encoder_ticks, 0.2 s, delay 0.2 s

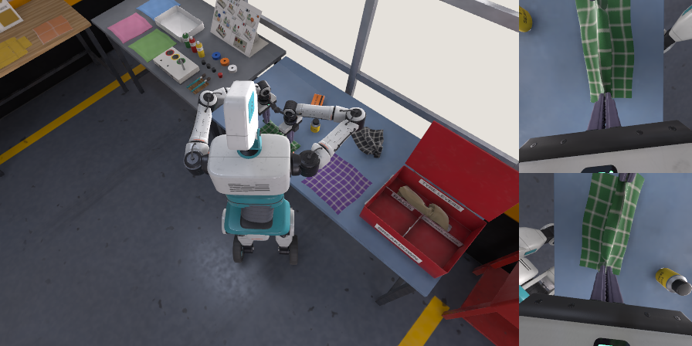R joints 92 46 -96 123 -91 86 30, 365 -166 82, 0 0 -100, 73 -68 0, 2. L joints 99 0 -110 67 107 -75 -70, 508 -30 73, 1 -1 -100, -73 68 -1, 3. Torso joints 356. Base. Camera -618 -163 1489, 48 10 -87, 5 -100 -8
3094,2576,955,3450,1009,3022,2385,2,3175,2049,792,2810,3262,1198,1252,3,356,0,0,2048

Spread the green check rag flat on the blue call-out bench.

3055,2540,932,3471,958,2997,2446,5,3170,2083,760,2879,3248,1241,1280,5,355,0,0,2048
